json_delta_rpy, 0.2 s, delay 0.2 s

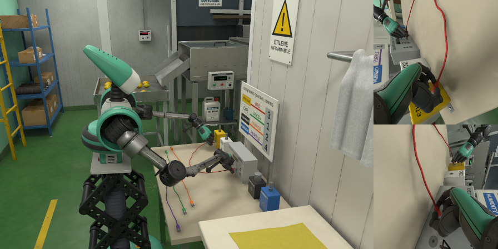R 631 -26 30, 63 2 -78, -3 100 0, 1, tips 19 35 105, 18 58 107, 6 45 62, -10 43 56, -22 42 51. L 634 367 33, 69 12 -72, 2 98 19, 3, tips 19 -33 107, 19 -58 108, 6 -45 63, -10 -44 56, -22 -42 51. Base. Camera 52 -1427 879, 21 91 -35, 98 -22 -1

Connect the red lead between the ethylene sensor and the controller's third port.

{"right": {"position": {"x": 4.8, "y": -0.4, "z": 0.1}, "grip": 0.00}, "left": {"position": {"x": 4.3, "y": 0.7, "z": 1.2}, "grip": 0.00}}
